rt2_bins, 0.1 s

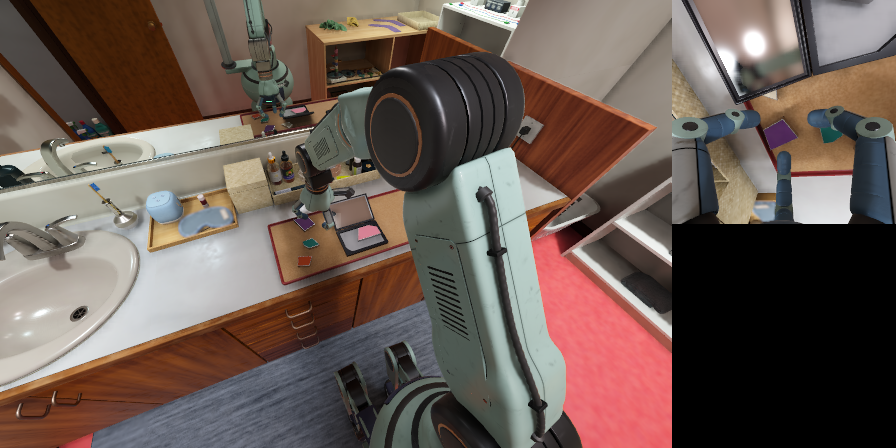R 523 60 61, 15 -1 -99, -68 73 -11, 59, tips 0 -37 139, 32 19 139, -32 19 139. Base. Camera 52 183 638, 58 -22 -79, -36 -93 0

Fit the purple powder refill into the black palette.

0 133 136 126 128 136 128 150 128 128 128 128 128 128 128 128 128 128 128 128
